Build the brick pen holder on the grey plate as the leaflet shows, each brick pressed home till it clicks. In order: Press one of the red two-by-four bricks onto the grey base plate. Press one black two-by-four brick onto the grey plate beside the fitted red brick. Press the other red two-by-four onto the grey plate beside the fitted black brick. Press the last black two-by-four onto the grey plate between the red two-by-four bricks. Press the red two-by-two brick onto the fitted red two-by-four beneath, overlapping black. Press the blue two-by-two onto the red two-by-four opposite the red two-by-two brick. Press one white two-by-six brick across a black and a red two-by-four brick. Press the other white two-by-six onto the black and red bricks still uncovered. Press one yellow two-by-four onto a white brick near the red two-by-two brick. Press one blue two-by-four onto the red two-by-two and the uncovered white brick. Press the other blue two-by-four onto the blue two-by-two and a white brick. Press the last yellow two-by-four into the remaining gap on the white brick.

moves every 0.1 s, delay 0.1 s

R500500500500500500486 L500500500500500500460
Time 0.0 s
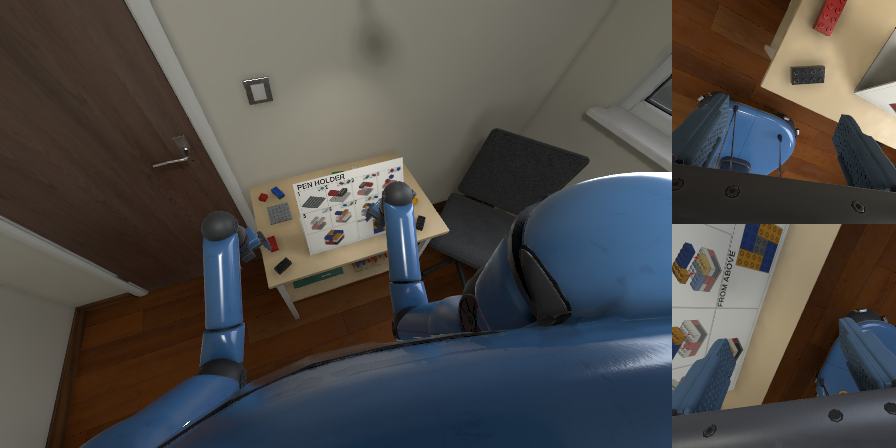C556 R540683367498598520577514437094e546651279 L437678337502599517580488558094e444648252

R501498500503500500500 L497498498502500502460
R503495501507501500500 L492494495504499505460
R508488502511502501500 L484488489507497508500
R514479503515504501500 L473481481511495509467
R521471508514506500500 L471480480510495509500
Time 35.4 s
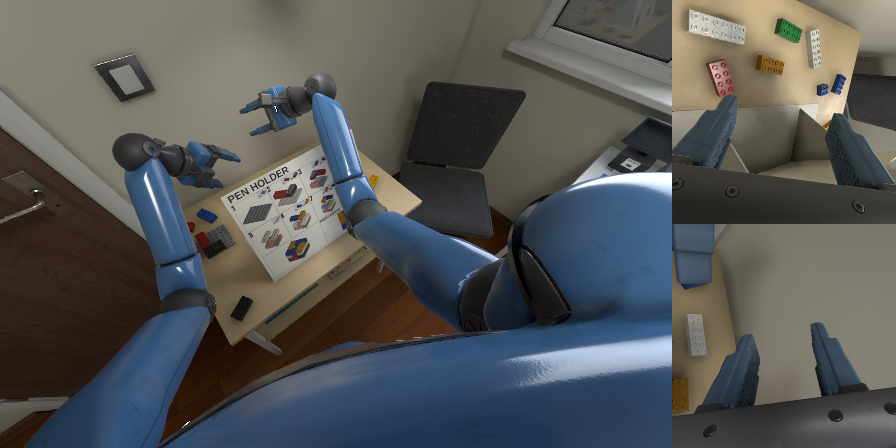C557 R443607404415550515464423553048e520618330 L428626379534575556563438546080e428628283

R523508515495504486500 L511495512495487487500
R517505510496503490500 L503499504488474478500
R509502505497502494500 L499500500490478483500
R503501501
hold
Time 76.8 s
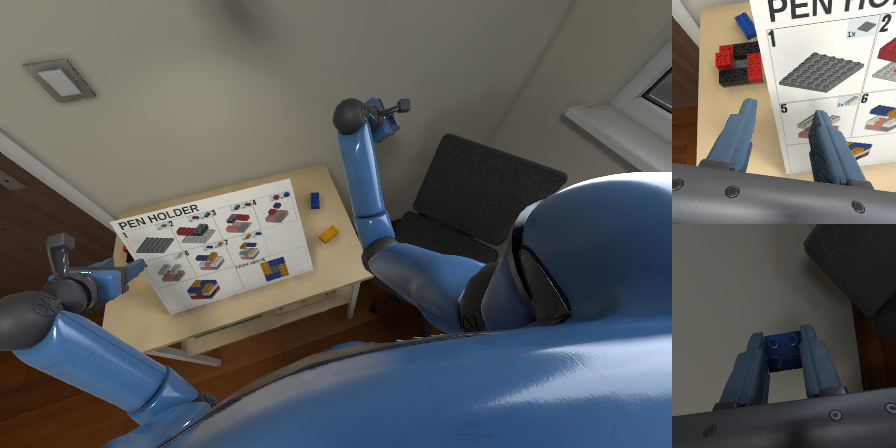C556 R543611411555554564538552423030e529634316 L383631309481572567598519508048e434650236

R503491498494503509500
R501494499497501505500
R500498499499500502500
hold
R500500500
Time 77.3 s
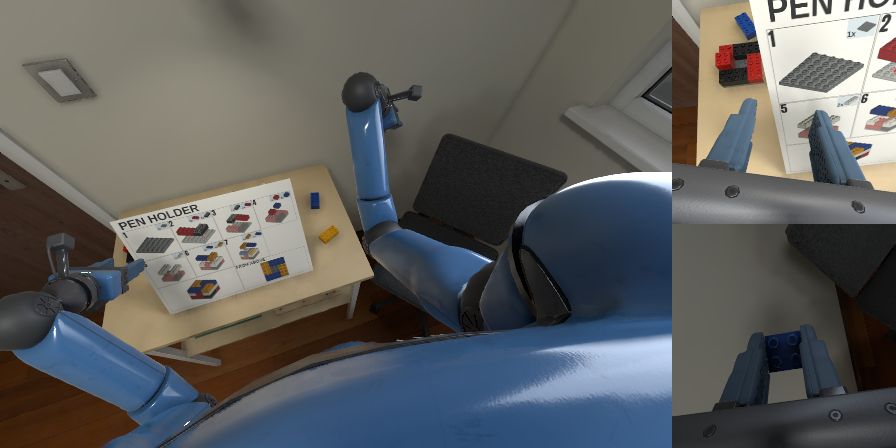C556 R544608410550565558529550419030e530629323 L383631309481572567598519508048e434650236

hold
hold
R500500500
hold
R500500500
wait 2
R500500500 B500501500
B499506500
B497512500
B495519500
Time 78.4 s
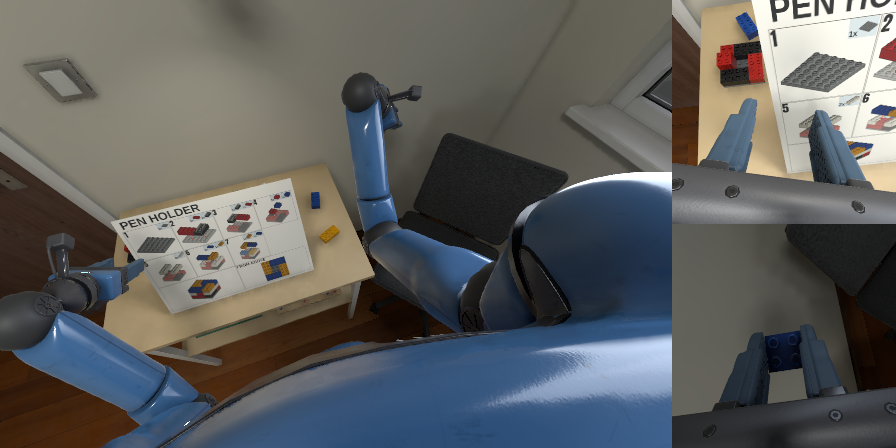C557 R543609410550565558529550419030e529629323 L383631309480572567598519508048e433650236

B493525500
B492531500
B491536500
B490541500
B489545500
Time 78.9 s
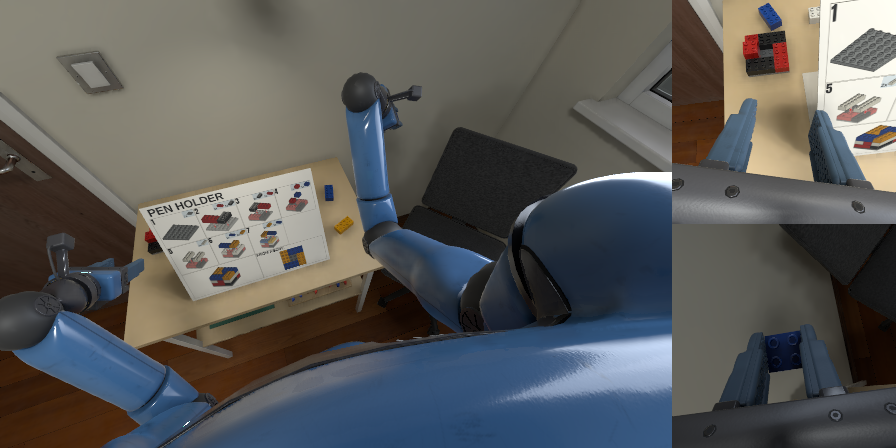C557 R544609410550565558529550419030e531629325 L383631309480572567598519508048e435650238

B488548500
B487551500
R500499499 B486554500
B486555500
B486556500
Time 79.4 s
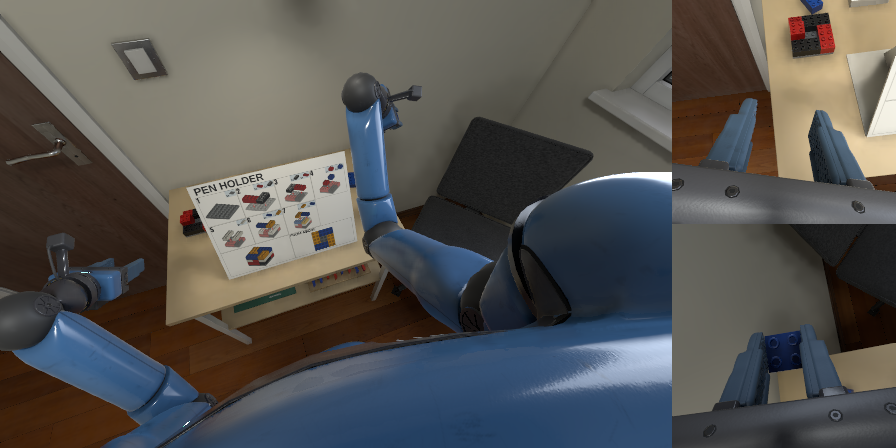C557 R544609410550565558529550419030e532629325 L383631309480572567598519508048e436650238

B487556500
B487555500
B487553500
B487551500
B487548500
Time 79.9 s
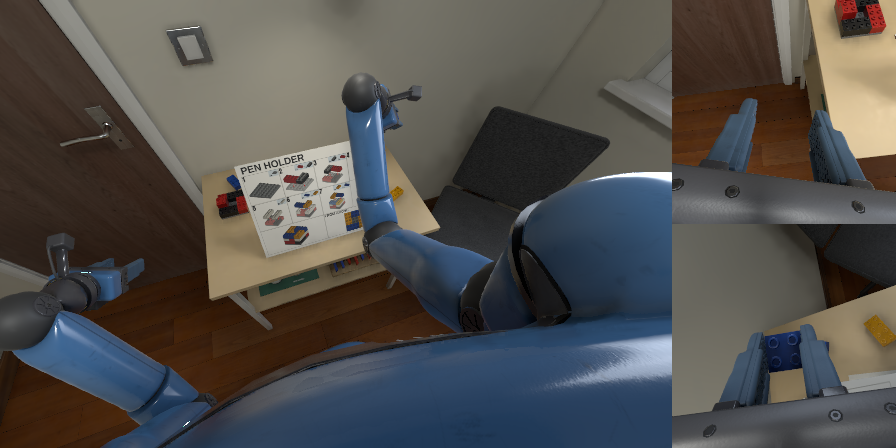C556 R544609410550564558529550419030e532629325 L384631309481572567598519508048e436650238

B488545500
B490541500
B492536500
B493530501
B494525501
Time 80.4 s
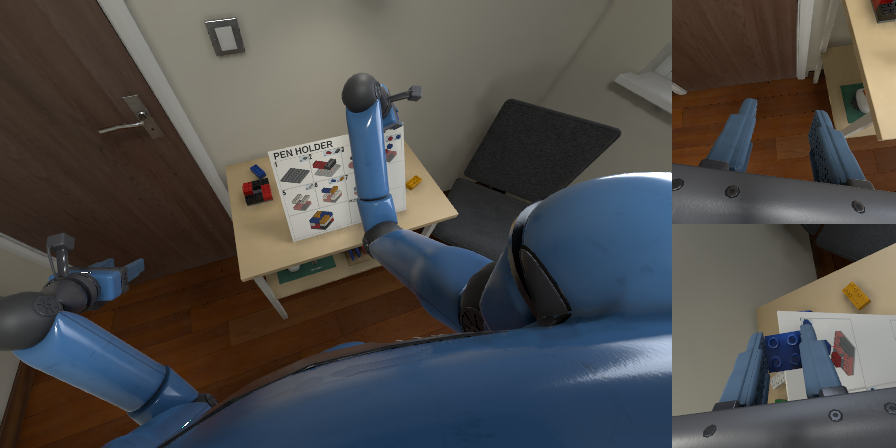C556 R544608410550564558529550419030e532629325 L384631310481572567598519508048e436650238

B495519500
B496513499
B498506500
B501503500
B505506500
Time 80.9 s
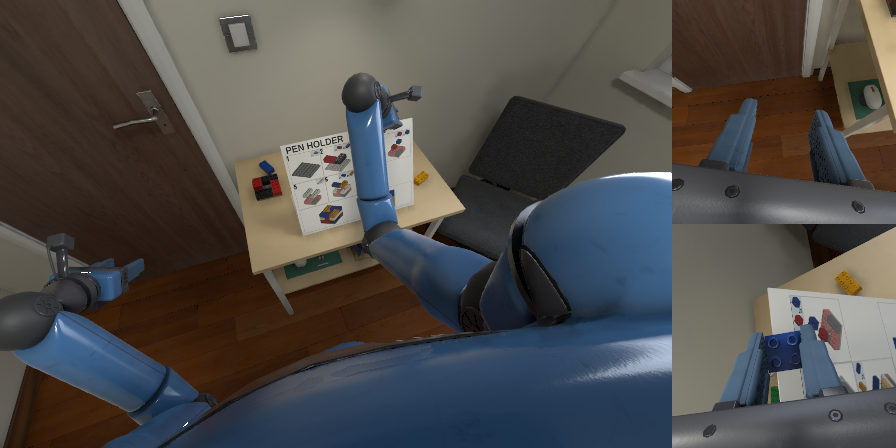C556 R544608410550564558529550419030e530629324 L384631310481572567598519508048e434650237

B510514500
B515522500
B519528500
B523534500
B526539500
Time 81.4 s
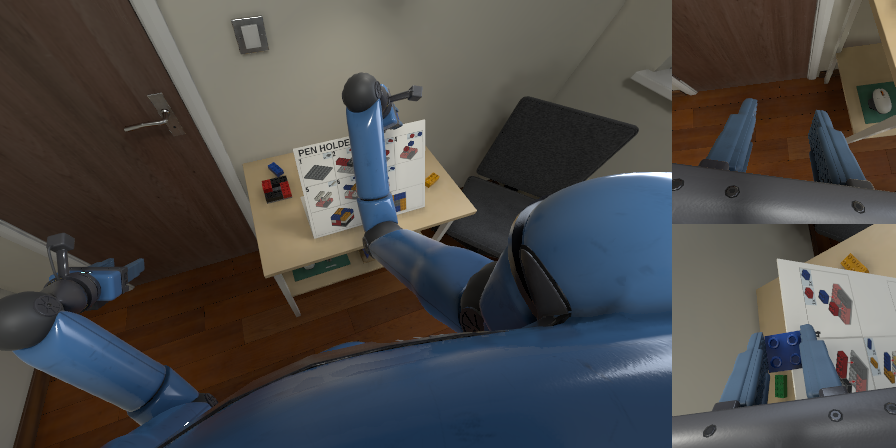C556 R544608410550565558529550419030e532629323 L383631309480572567598519508048e436650236

B529543500
B532546500
B535549500
B536552500
B536553500
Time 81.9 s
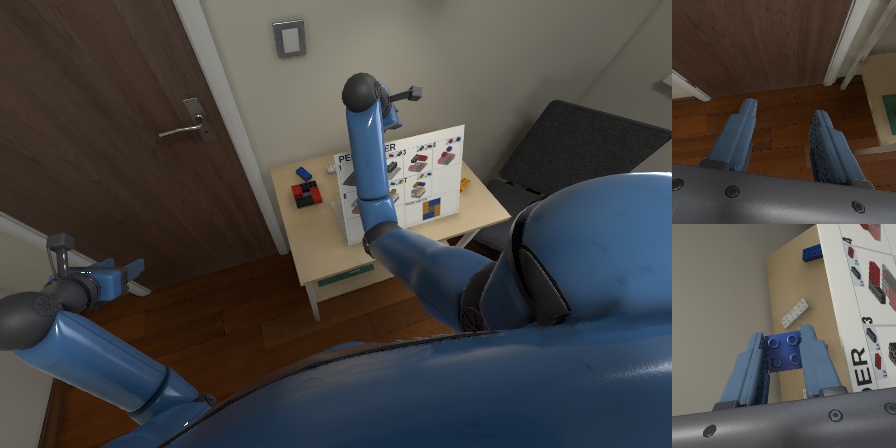C556 R544609410550565558529550419030e533629323 L383631309480572567598519508048e437650236

B537554499
B537553499
B535551500
B533548500
B531545500
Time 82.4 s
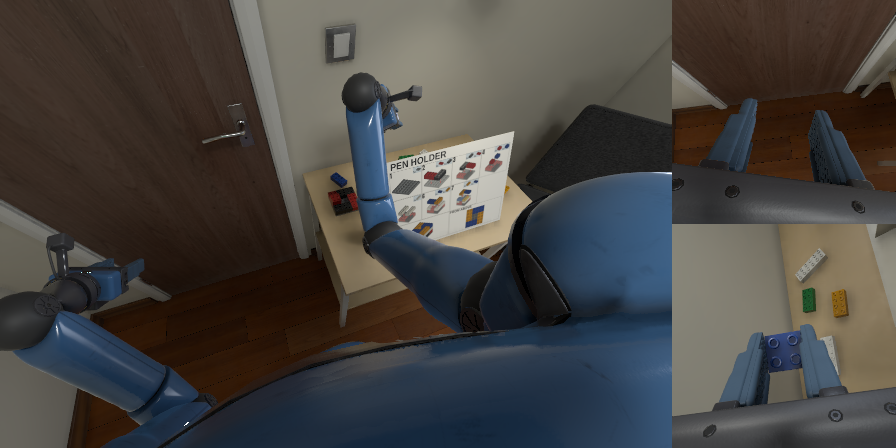C557 R544609410550565558529550419030e533629323 L384631309481572567598519508048e437650236

B529542500
B526537500
B522531500
B517525500
L503498499500500500500 B513519500
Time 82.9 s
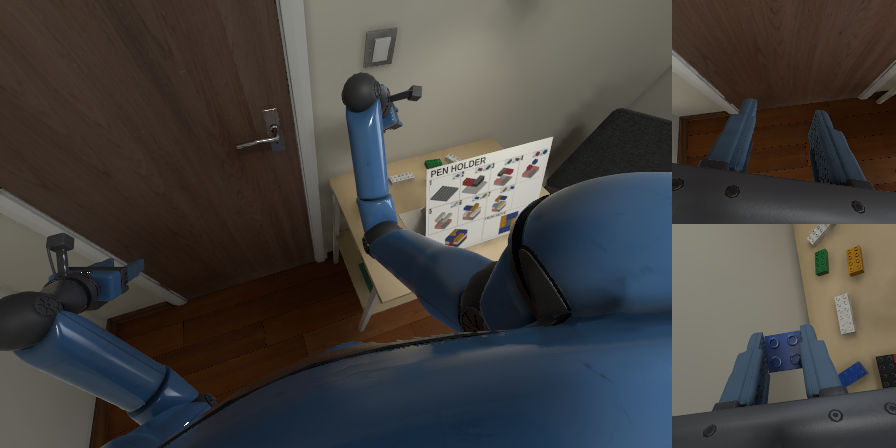C557 R544609410550564558529550419030e532629323 L384632309481572567598519508048e436650236

B509512500
L502498499 B504505500
hold
hold
hold
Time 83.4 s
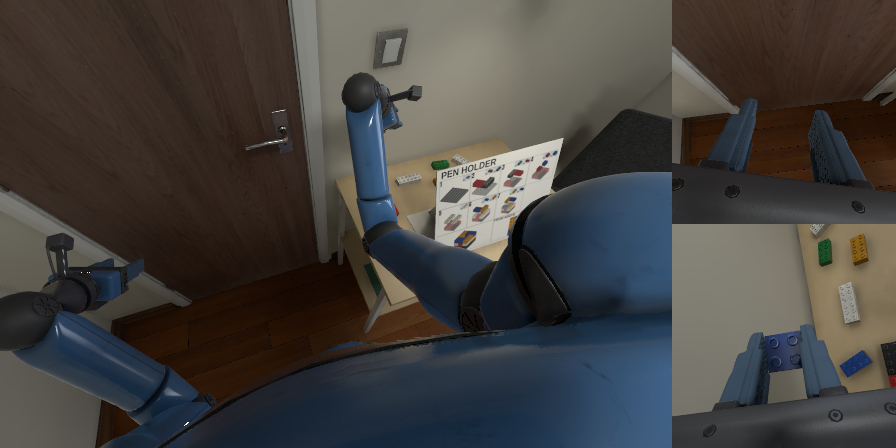C557 R544609410550565558529550419030e530629323 L383631309481572567598519508048e434650236

hold
hold
hold
hold
hold
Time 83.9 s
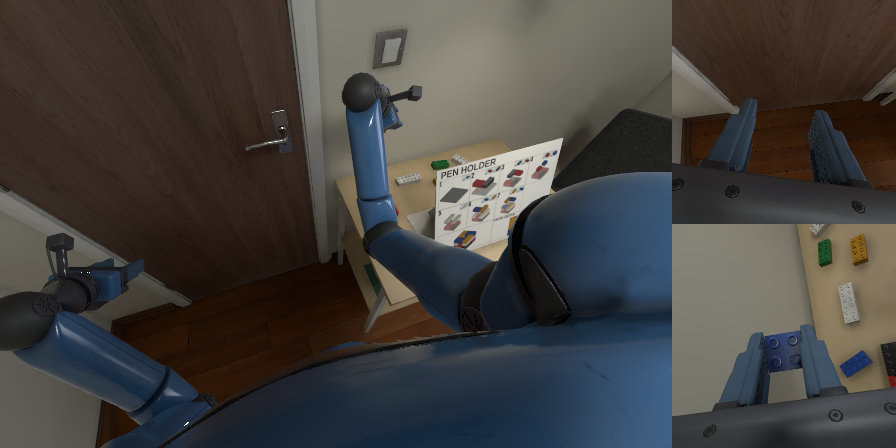C557 R544609410550565558529550419030e530629323 L384631309481572567598519508048e434650236

R502509497496501500500
R504521493492502500500
R507536489490503499500
R509547485488502498500
R510553482487501497500
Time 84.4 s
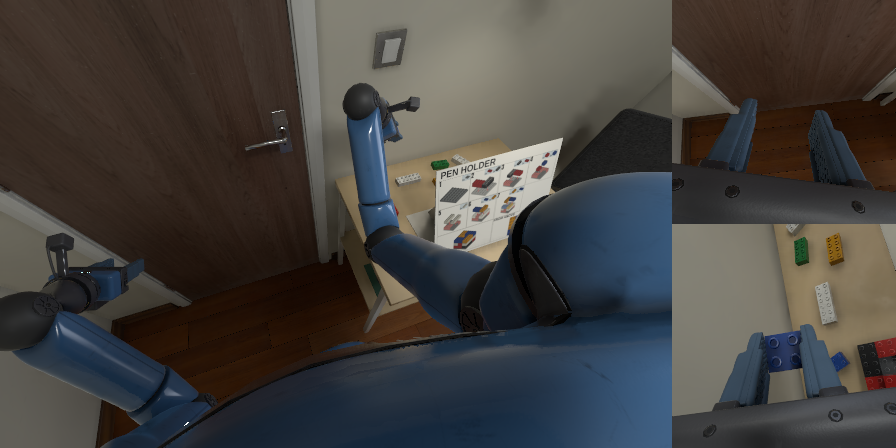C556 R546620407552570548527540412030e531631321 L384631309481572567598519508048e434650237

R511552481487501496500
R510552480487501496500
R508552480487500496500
R505552481487499496500
R503550482487498496500
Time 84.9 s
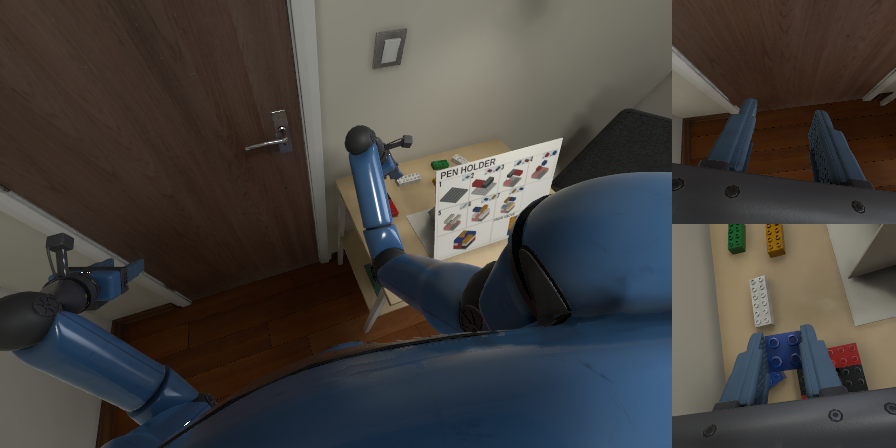C556 R551650396558576529528514405030e535639310 L383631309481572567598519508048e433650237

R500541486490498497500
R499532490493498498500
R499520495
R499510499
R499503500500499500500
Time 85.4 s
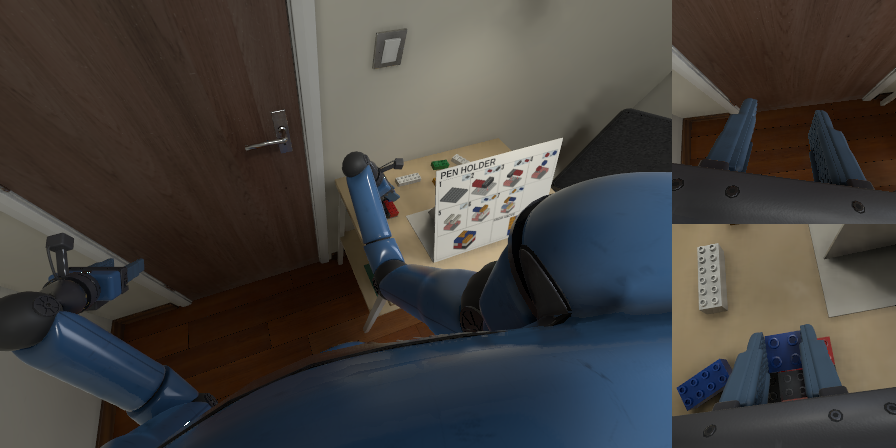C556 R551668391561577520531500405030e536642304 L383631309481572567598519508048e433650237

R500500500
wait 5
R500499500
hold
hold
hold
R500504499500501500500
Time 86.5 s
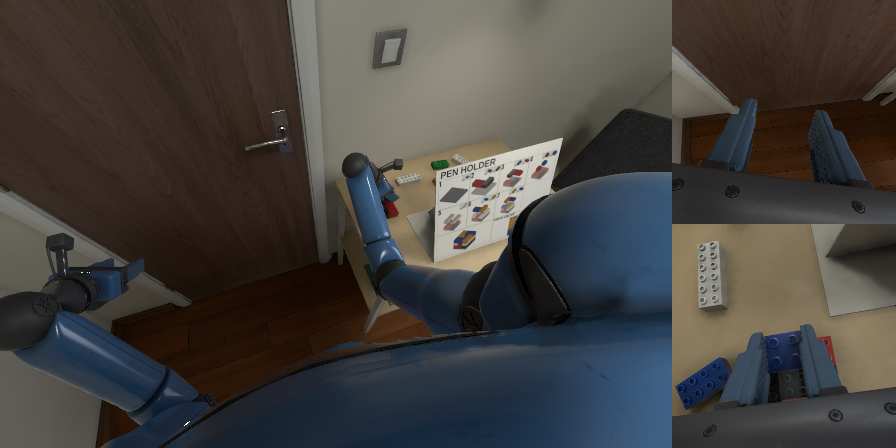C556 R551668391561577521532500405030e536643304 L383631309481572567598519508048e433650237

R500508499
R500510500
R500510500500501500500
R500508500
R500506500
